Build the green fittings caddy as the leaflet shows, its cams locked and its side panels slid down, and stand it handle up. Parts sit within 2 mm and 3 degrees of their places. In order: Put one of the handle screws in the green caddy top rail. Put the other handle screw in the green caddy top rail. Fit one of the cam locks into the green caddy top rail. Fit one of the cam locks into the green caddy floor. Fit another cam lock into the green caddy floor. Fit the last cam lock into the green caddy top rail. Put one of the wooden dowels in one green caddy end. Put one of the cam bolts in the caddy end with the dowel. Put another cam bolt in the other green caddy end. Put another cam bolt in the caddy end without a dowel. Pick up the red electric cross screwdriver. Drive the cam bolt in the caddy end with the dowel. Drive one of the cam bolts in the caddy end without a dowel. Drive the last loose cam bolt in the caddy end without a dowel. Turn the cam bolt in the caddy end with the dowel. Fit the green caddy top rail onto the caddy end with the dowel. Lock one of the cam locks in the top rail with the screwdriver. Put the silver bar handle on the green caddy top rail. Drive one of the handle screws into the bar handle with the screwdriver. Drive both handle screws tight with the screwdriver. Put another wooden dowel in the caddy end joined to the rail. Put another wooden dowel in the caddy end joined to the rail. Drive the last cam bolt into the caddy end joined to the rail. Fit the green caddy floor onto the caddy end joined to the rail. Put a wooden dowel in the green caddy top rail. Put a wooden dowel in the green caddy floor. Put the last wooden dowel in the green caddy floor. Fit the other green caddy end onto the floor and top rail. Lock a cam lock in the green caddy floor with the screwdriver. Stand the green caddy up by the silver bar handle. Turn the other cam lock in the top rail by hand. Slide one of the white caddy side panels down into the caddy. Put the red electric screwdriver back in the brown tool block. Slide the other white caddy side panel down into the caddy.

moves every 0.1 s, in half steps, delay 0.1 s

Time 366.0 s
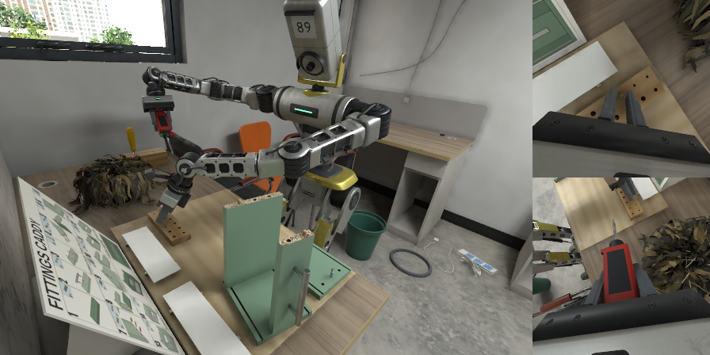C525 R408574502527584452412501452042e449544572 L427623422453588503506500600017e525564418

L500498500500500500500
hold
L500500500
hold
hold
L500490500
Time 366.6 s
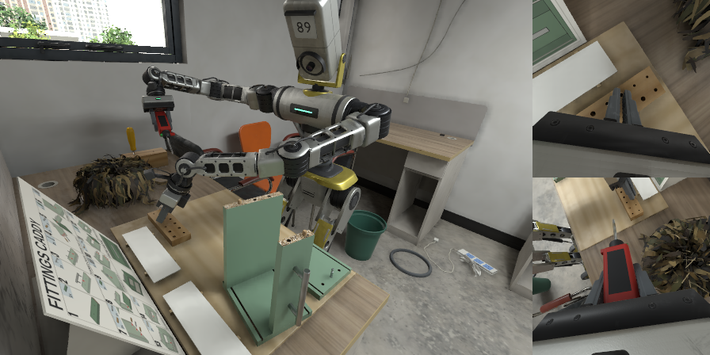C525 R408574502527584452412501452042e449544572 L427623422453588503506500600006e524564418

L500476500e500482489
L500464500
L504456499
L520444489
L538432476
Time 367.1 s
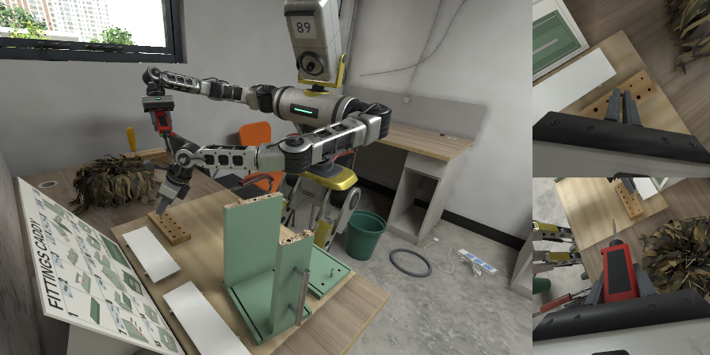C525 R408574502527584452412501452042e449544572 L428614422453588503506500600006e525560415

L558436465
L573444460
L580446456e570476423
L580446456
L580448456
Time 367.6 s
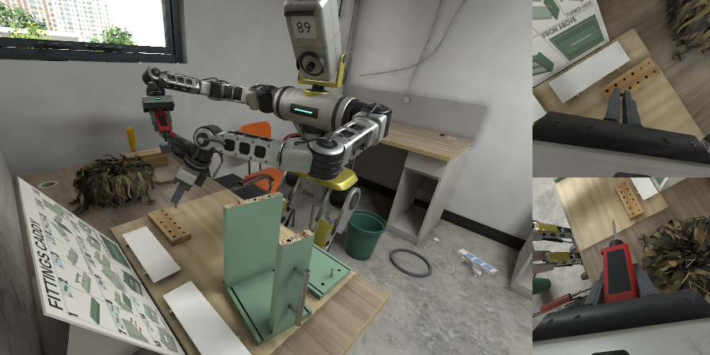C525 R408574502527584452412501452042e448544572 L445598412453588503506500600006e539554395

L580448456
L580446456
L580446456
L578448454
L580448453e574474473
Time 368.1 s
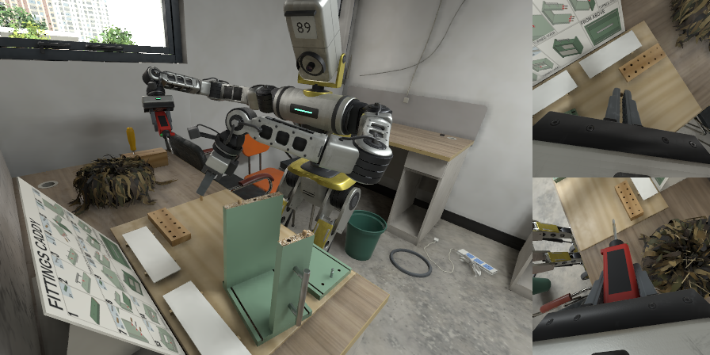C525 R408574502527584452412501452042e448544572 L467583400453588503506500600006e559549382

L580446456e578474477
L580446456e575476482
L578446454
L578446454
L580446456
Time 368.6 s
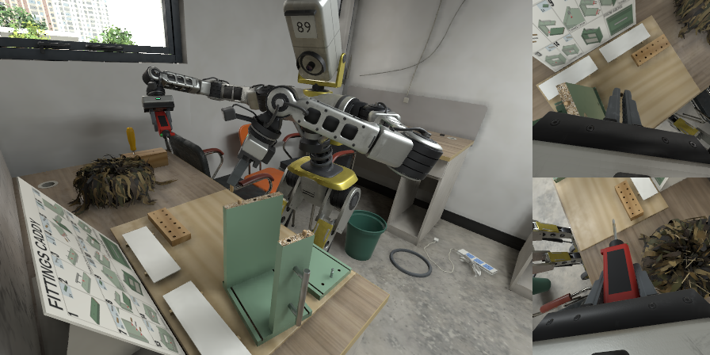C525 R408574502527584452412501452042e449544572 L488569388453588503506500600006e580543376

L580450456
L574462458
L564482463
L538512476
L514534492
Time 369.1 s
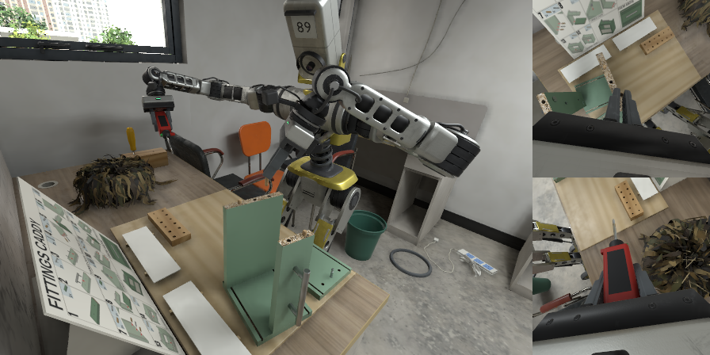C525 R408574502527584452412501452042e449544572 L507559377453588503506500600006e597541376

L500528500
hold
L500500500
hold
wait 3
L500500500497500500500
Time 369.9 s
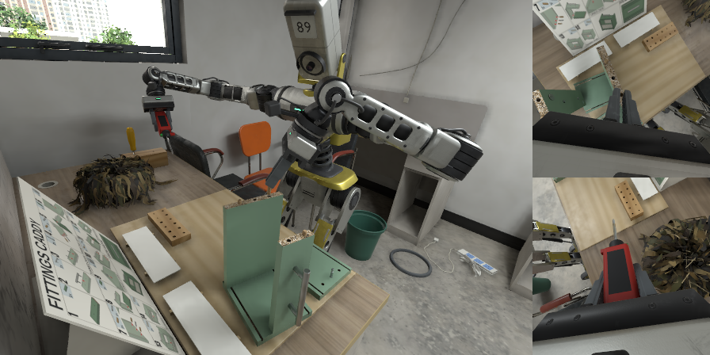C525 R408574502527584452412501452042e449544572 L508564377453588503506500600006e600543377

hold
L501502501497500500500
L501502501494500500500
hold
L500502500497500500500
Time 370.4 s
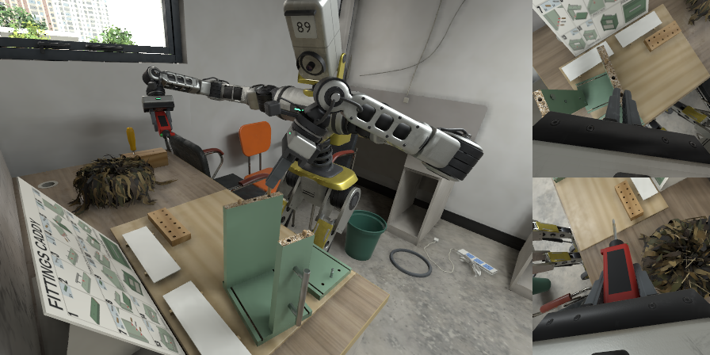C525 R408574502527584452412501452042e449544572 L508564377453588500506503600006e600543377

L500504500497500500500
L500508500
L500514500
L500518500
L500520500
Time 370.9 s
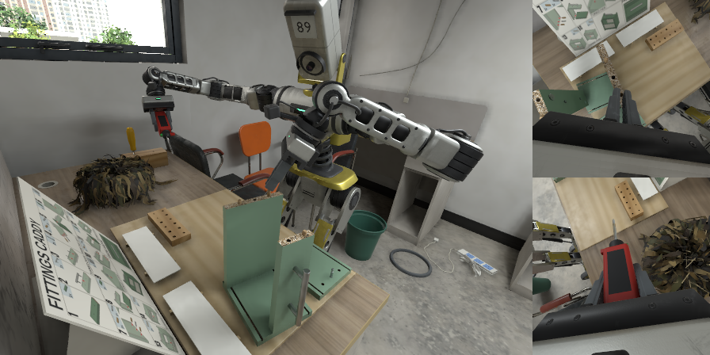C525 R408574502527584452412501452042e449544572 L508566378453588499506505600006e600543377

L500526500
L501524499
hold
hold
hold
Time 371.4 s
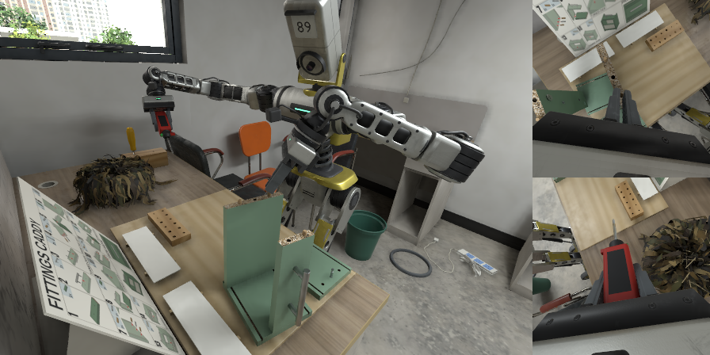C525 R408574502527584452412501452042e449544572 L508568378452588498506505600006e602544377

hold
hold
hold
hold
L499504499
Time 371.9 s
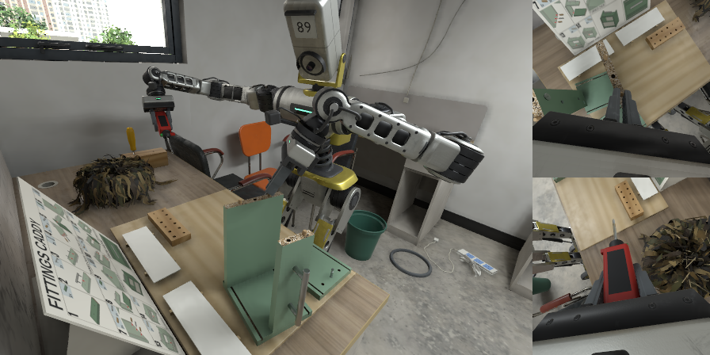C525 R408574502527584452412501452042e449544572 L508569378453588499506505600006e602544377

L499502499499498499510
L500500497499498499509
Le501490499
hold
hold
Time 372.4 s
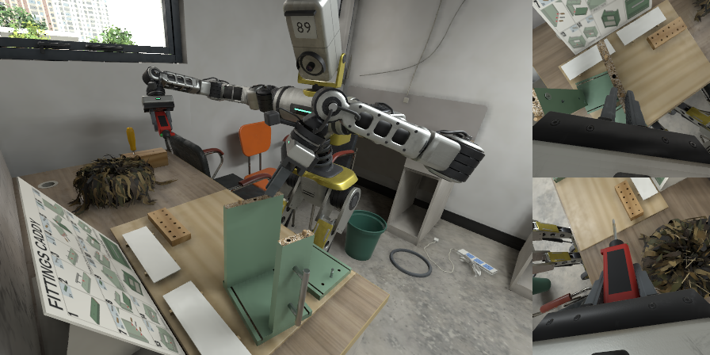C525 R408574502527584452412501452042e449544572 L508569377454589498506505600015e601544377

L500498500500500492500
L500498500500500483500
L499496501502502479500
L500496500502500479500
L500496500500500477500
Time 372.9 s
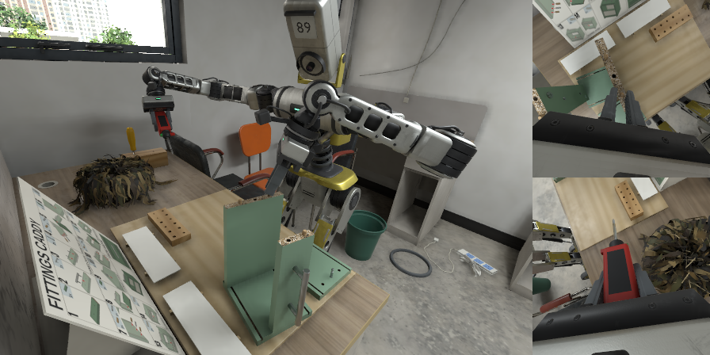C525 R408574502527584452412501452042e449544572 L508568377465594499507503600015e596541376

L500496500500500477500
L500494500500500477500
L501496499500500477500
L501496499500500477500
L500496500500500477500
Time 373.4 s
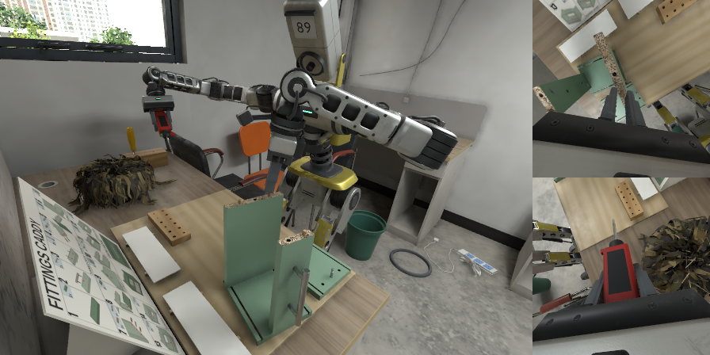C525 R408574502527584452412501452042e449544572 L508567377485599500507501600015e585537376

L500494500502500479500
L500496500500500483500e474482505
L501498499499500490500
hold
hold
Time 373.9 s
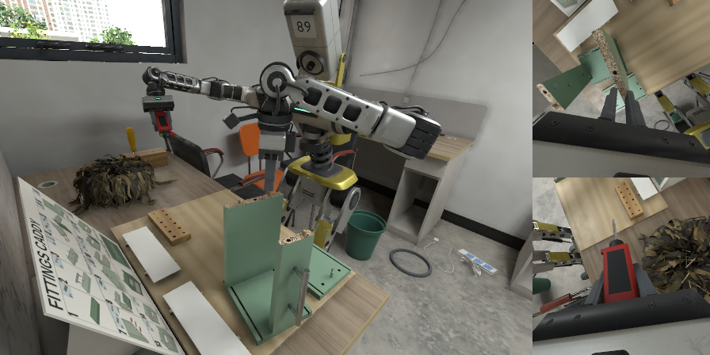C525 R408574502527584452412501452042e449543572 L508566377500600500507500600015e576533377

L500500500500500500485
hold
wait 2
L500502500
L500512500e506498500
L500522500e508496500
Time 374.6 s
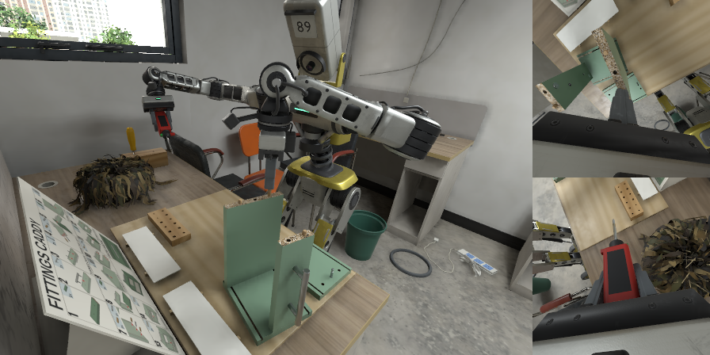C525 R408574502527584452412501452042e449544572 L508566377500600500507500600000e576533377

L501536499e510500499
L503550497e509510497
L501556496
L501560496503500497500
L501558496
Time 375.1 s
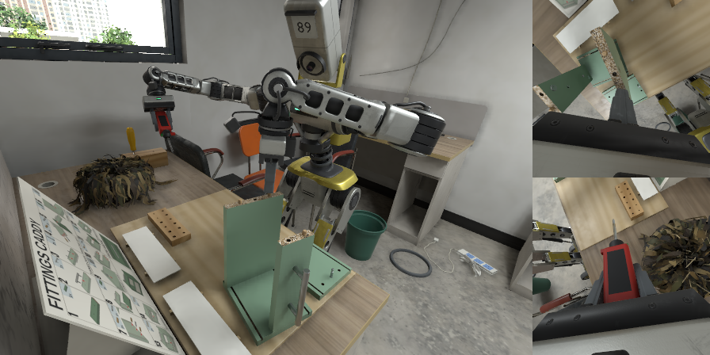C525 R408574503527583452412501452042e449544572 L508569377498600499507501600000e578532377

hold
hold
L499504496500500500510
L499504496500500500505
R499498499
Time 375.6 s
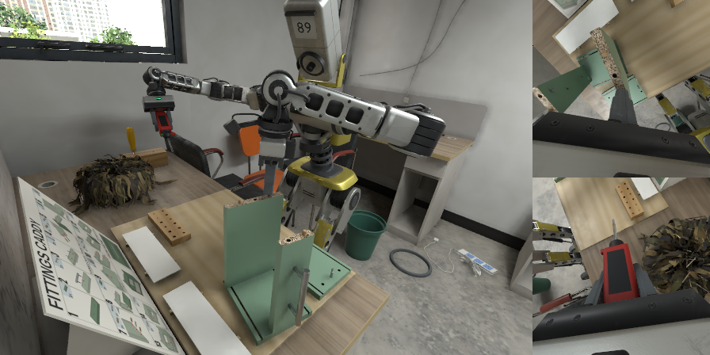C525 R408574503527584452412501452042e449544572 L507569377498600499507501600009e578532377

hold
hold
L500490497
L501474499
L500464500
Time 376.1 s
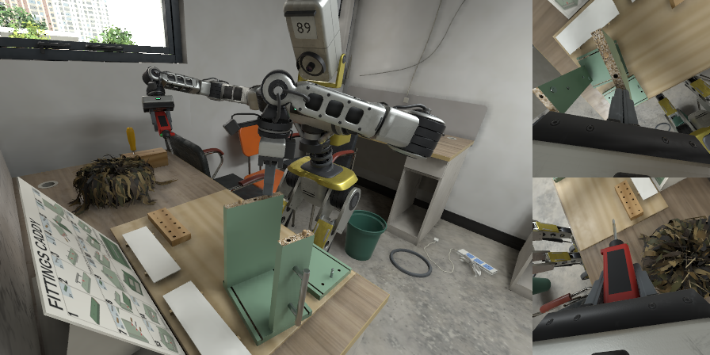C525 R408574502527584452412501452042e448544572 L507569376498600499507501600000e578532377

L500466500
L500480500
hold
hold
hold
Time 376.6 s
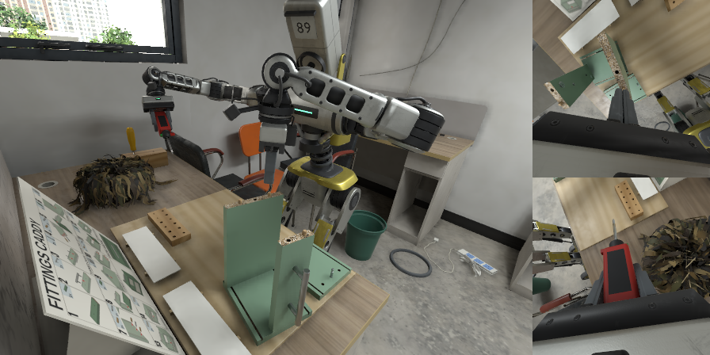C525 R408574502527584452412501452042e448544572 L507562376498600499507501600000e577529378

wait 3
L523500497500490503522
L548498495500480506500
L569494494497472508500
L579492492497468508500
L582494492498466510500e595506505
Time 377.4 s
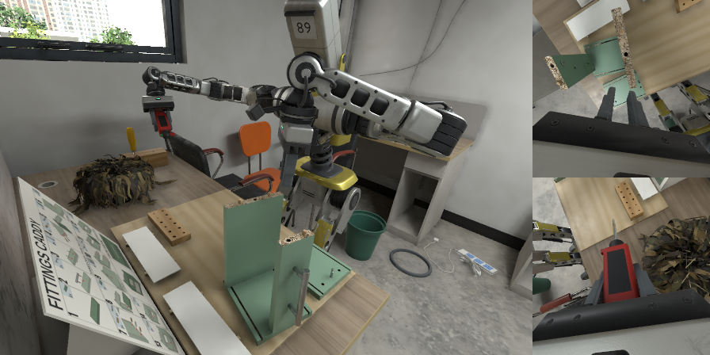C525 R408574502527584452412501452042e448544572 L518561375493600497491503600022e587531377

L584494491498466510500e596506512
L584494491497466508500
L584494491497464508500
L584494491498464510500
L584500491498466510500
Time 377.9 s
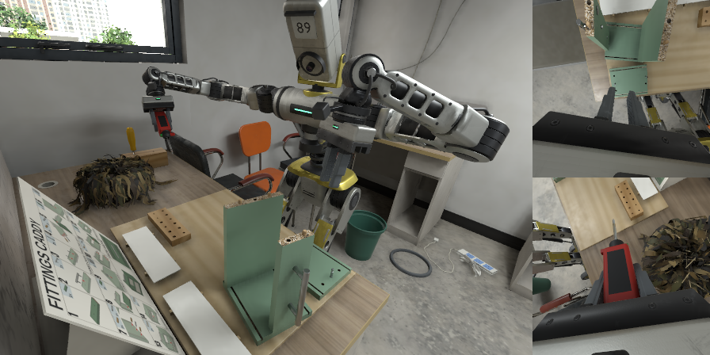C525 R408574502527584452412501452042e448544572 L541560373486599491459503591022e613533381

L578522491497468508500
L568546492497470508500
L544574496499478507500
L521594499500486503500
L501604501500494500500
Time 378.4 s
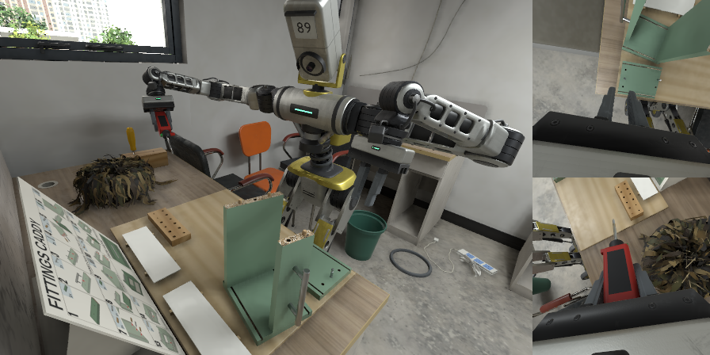C525 R408574502527584452412501452042e448544572 L558572371481597484437500577022e634540392

L493606504499498501500
L486604506499498501500
L480602508500496500500
L474600511500496500500
L474596511500498503500
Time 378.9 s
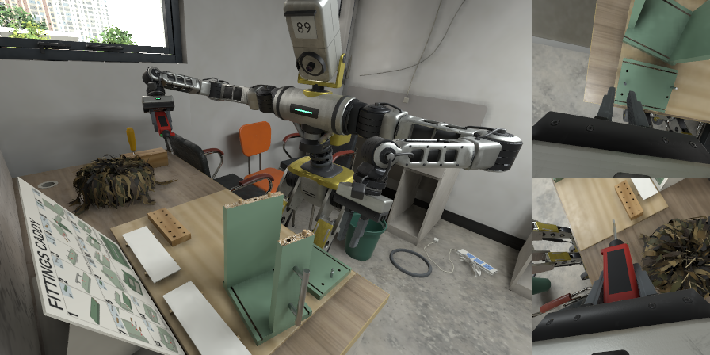C525 R408574502527584452412501452042e448544572 L554600373482597483434500575022e636543393

L484578507500498503500
L494556503
L499528501
hold
L500500500
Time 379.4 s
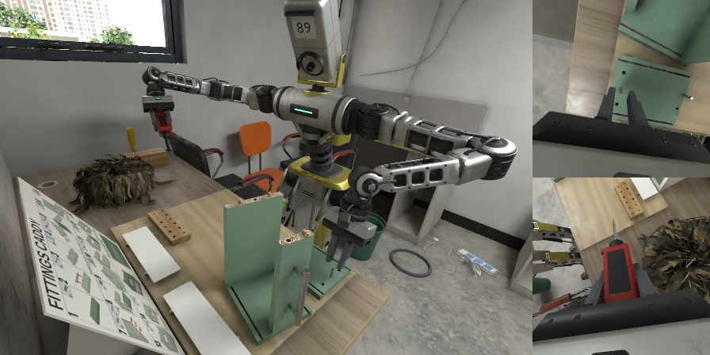C525 R408574502527584452412501452042e448544572 L551616374481597483433500574022e632546390

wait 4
L501522499
L501542499e490504493
L500546500e489502491
L500534500
L501520501
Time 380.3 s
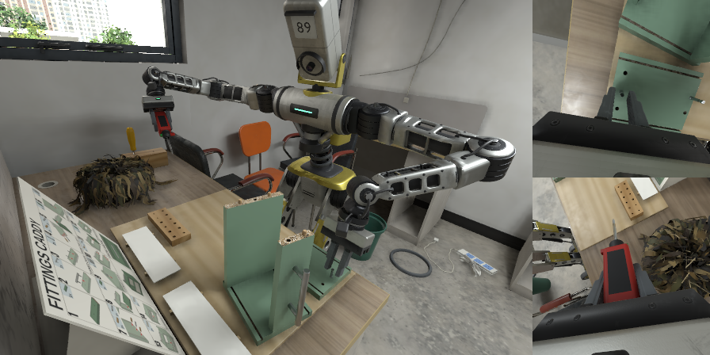C525 R408574502527584452412501452042e448544572 L551622374481597483433500574022e630547389

hold
hold
L501500499500500500478
hold
hold
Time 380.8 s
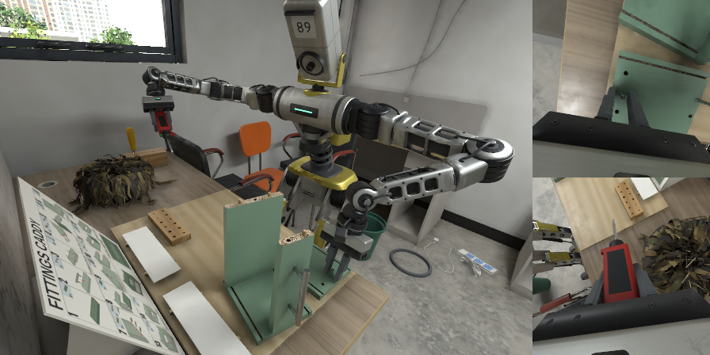C525 R408574502527584452412501452042e449544572 L551625374481597483433500574014e630548389

L500500500
hold
hold
hold
L500474500
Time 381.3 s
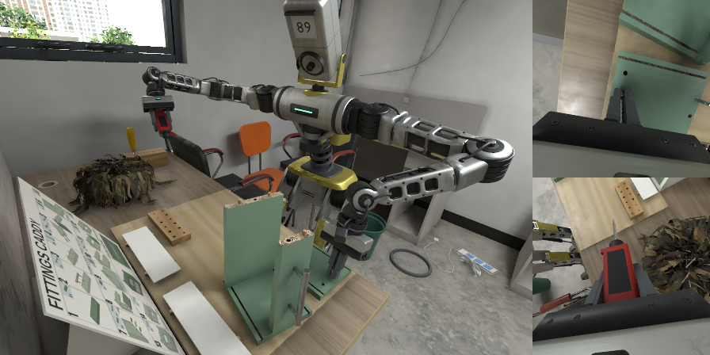C525 R408574502527584452412501452042e449544572 L551625374481597483433500574005e630548389

L499450501500502500500
L490438507500508500500
L483444517500516500500
L471466528501526501500
L461488535501532501500
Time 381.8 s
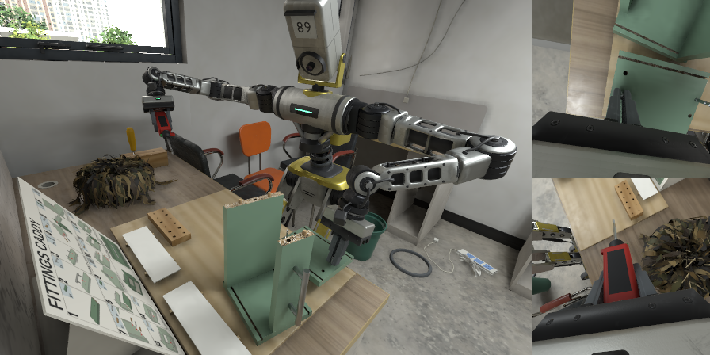C525 R408574502527584452412501452042e449544572 L550614376481597484438501578005e631546389

L457498539501536501500
L459500541500538503500
L459500541500536503500
L460498539501536501500
L460498539503536500500e459500481
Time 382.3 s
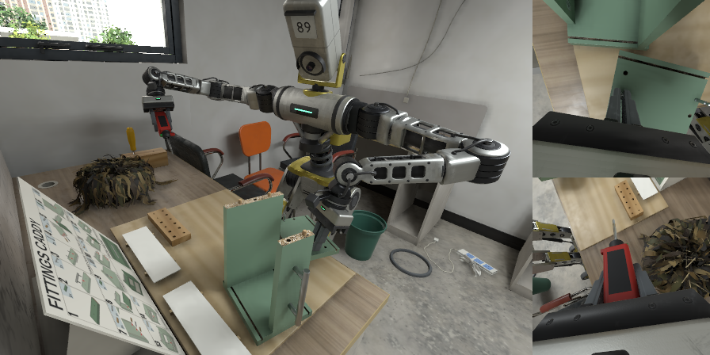C525 R408574502527584452412501452042e449544572 L539613386476597491466501594005e623547385

L460500539501536501500e455500483
L460500539501536501500e455498483
L460498539501536501500e456502484
L460496539501536501500
L460498539501538501500
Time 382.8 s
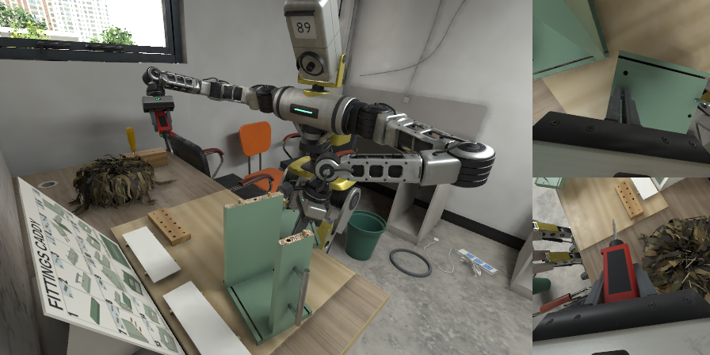C525 R408575502527584452412501452042e448544572 L528613396474597500500500600005e611547380

L461500541501538501500
L461500541501536501500
L461498541501536499500
L463498539501536499500
L461498538501536501500
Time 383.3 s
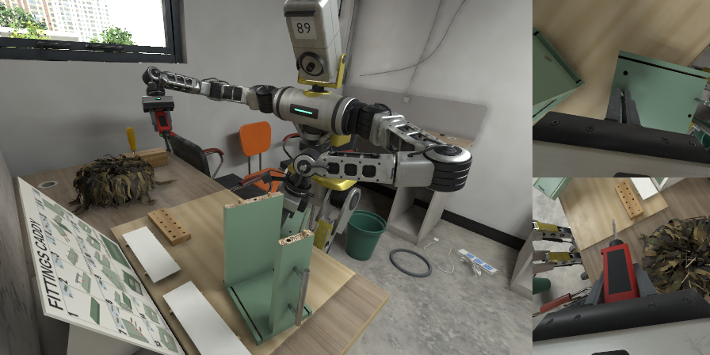C525 R408574502527584452412501452042e448544572 L517613407476597509535500594005e597549377

L461500538501536501500
L463500539500536500500e438498502
L463502539500536500500
L467514535501532501500
L474530528503526500500
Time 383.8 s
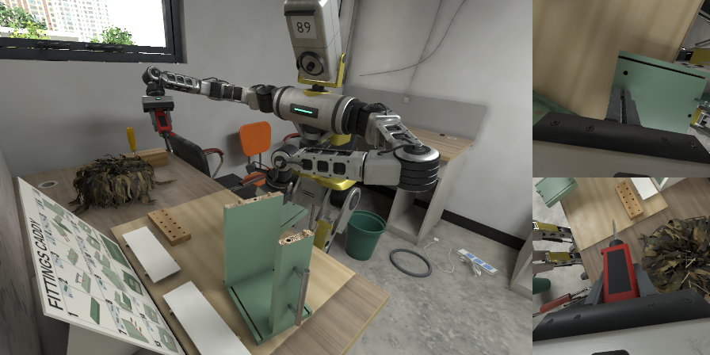C525 R408574502527584452412501452042e448544572 L506613418480597517565500576005e581550377

L486544517501514499500
L494550506
L501540501
L501524499
L503510500
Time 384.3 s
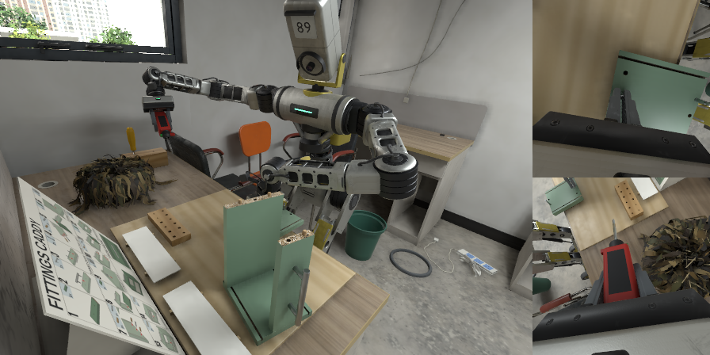C525 R408574502527584452412501452042e449544572 L502624421482596520573500568005e575556378

hold
hold
L500498500
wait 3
L500500500500500500517
hold
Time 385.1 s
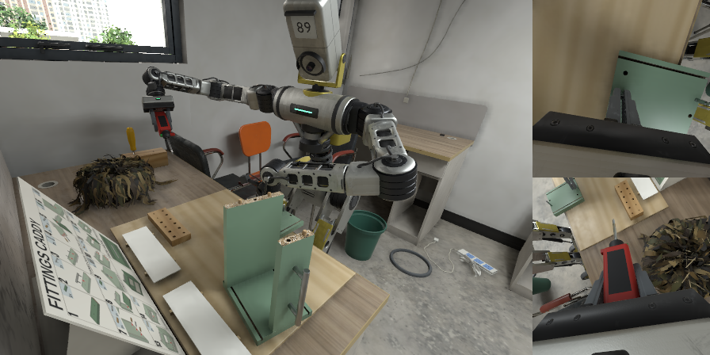C525 R408574502527584452412501452042e449544572 L502625421483596520573499568005e575556378

hold
hold
L501490499
L501468499500502500500
L506442506501502501512
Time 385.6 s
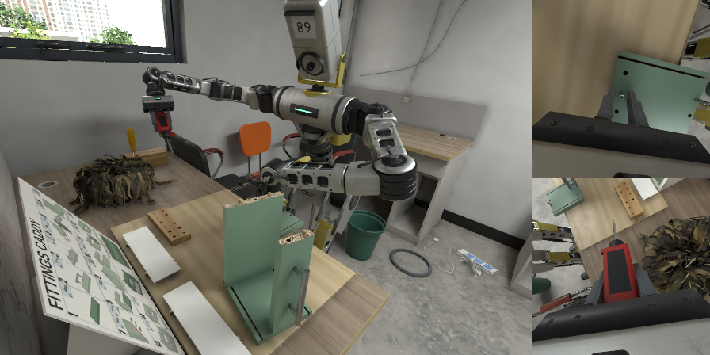C525 R408574502527584452412501452042e449544572 L502624421483596520573499568022e575556378

L512424521510500504500
L519416537518498504500
L528416551525498509500
L532416561530500510500e547484493
L535418564532500510500e548484495
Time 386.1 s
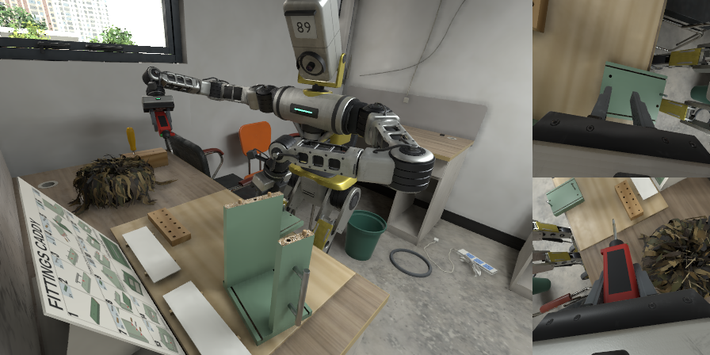C525 R408575502527584452412501452042e449544572 L506605429478593531573495568034e581550377

L532422561535498510500
L531430554537496509500
L528440548537496509500
L524450541535494507500
L519458534537494506500
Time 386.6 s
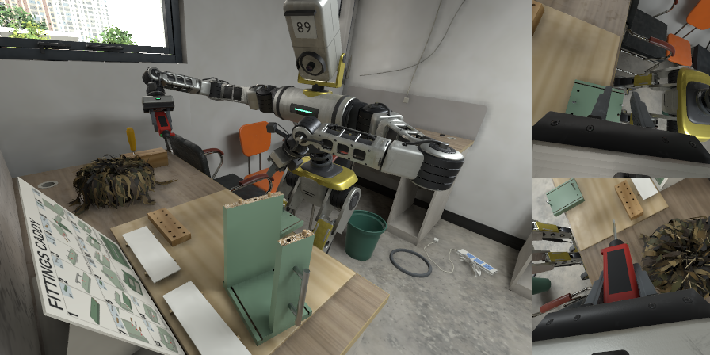C525 R408574502527584452412501452042e449544572 L515585444469576557573481566034e594549376

L518464530537494506500
L518470524537492506500
L518476519535492505500
L517482514535490502500
L515488510535490502500
